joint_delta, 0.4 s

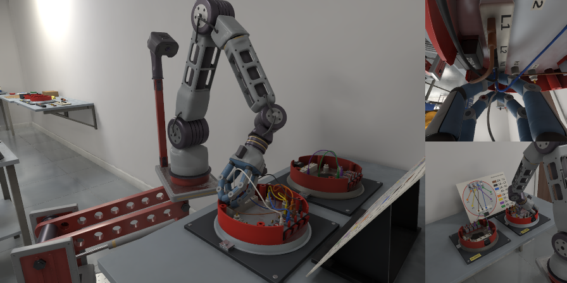R joints 69 16 132 -61 51 48, 294 -430 71, -63 -26 -73, 37 -93 1, 2, tips 18 -8 145, 18 10 146, -18 5 147, -18 -5 147. Torso joints 285. Base. Camera 23 -1037 414, 34 90 -27, 93 -36 -2

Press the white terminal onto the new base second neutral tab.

R500501501501500500519t500494500i500513500m500465476r500535476 B500500500
